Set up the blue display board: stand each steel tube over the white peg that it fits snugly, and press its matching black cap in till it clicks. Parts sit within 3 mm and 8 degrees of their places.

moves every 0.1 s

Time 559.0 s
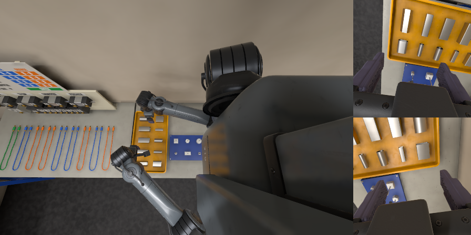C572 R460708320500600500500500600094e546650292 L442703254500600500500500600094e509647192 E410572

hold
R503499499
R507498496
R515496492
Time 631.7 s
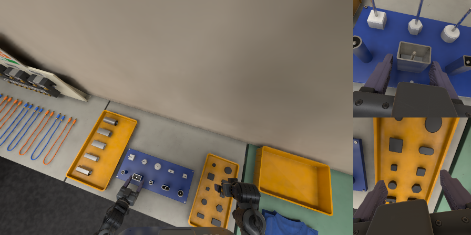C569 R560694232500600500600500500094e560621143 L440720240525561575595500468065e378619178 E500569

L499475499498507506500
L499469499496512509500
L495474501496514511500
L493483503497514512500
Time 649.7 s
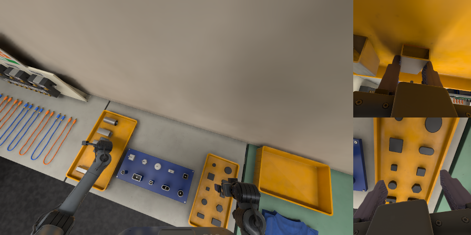C569 R560694232500600500600500500094e560621143 L369728292442579520467500406039e395639204 E500569

L500473500504494497500
L502463499508490494500
L508458497510488492500
L514457495510487491500
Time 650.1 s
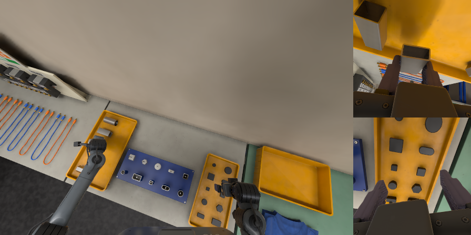C569 R560694232500600500600500500094e560621143 L371713291446582521480512403039e394638196 E500569

L521457493510487490500e511502477
L527458491510488490500e512501477
L535464487511488490500
L542472485511489489500
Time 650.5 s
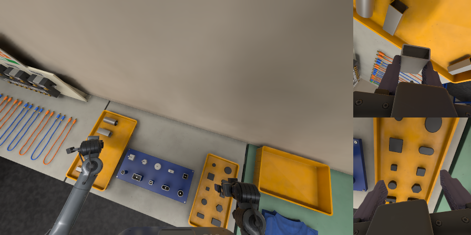C569 R560694232500600500600500500094e560621143 L383695287455586525502529404039e397637186 E500569

L547485483510489488500
L550495482510489488500
L551499482510490488500
L551500482510491487500e508499485
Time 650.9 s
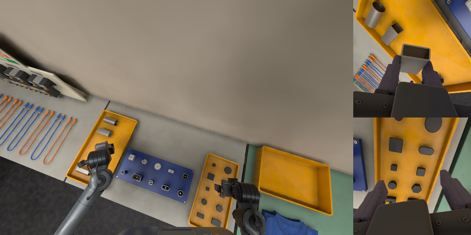C569 R560694232500600500600500500094e560621143 L404690279467588533524542412039e396634179 E500569

L551501482510491486500e518502482
L552501482510491486500e520501480
L551499483510492487500e524500477
L551499482510492486500
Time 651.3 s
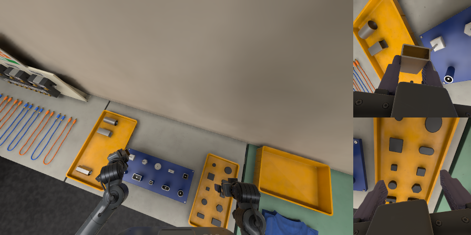C569 R560694232500600500600500500094e560621143 L427690271480588543545547424039e405635170 E500569

L552500481509492485500
L552499482509492485500
L551499483509492485500
L551499482508493484500
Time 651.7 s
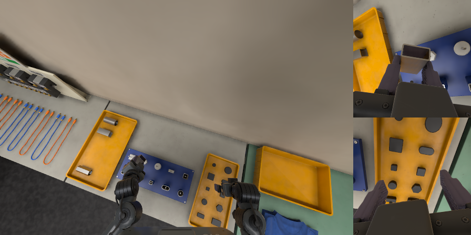C569 R560694232500600500600500500094e560621143 L447690264492585552562545436039e416631158 E500569

L551499481508493484500
L550499481507493484500
L548499483507493484500
L544499485507493484500
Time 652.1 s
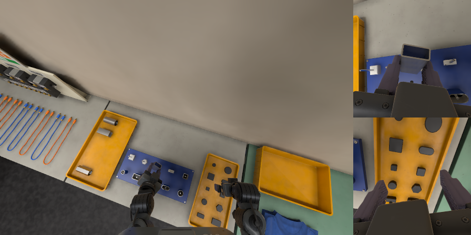C569 R560694232500600500600500500094e560621143 L472690255507577563580533451039e422627151 E500569

L538499486506494483500
L531500489506494483500
L523506492505493483500
L517512495504493483500
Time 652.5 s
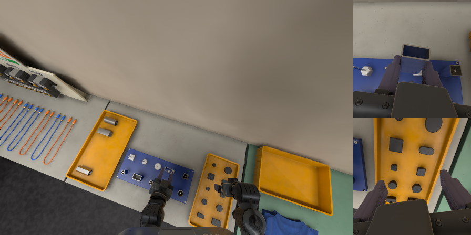C569 R560694232500600500600500500094e560621143 L486691250519568571591514462039e423625148 E500569

L510512497504495486500
L504509499503496489500
L500505500501498494500
hold
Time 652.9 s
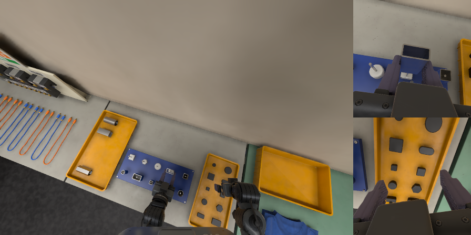C569 R560694232500600500600500500094e560621143 L489695249525561575595500469039e420625149 E500569

hold
hold
L500509500
L501520500
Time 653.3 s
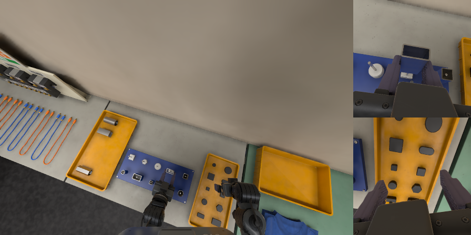C569 R560694232500600500600500500094e560621143 L489698249525562575595500468039e421626150 E500569

L501528501
L500531500
L499526500
L499518500
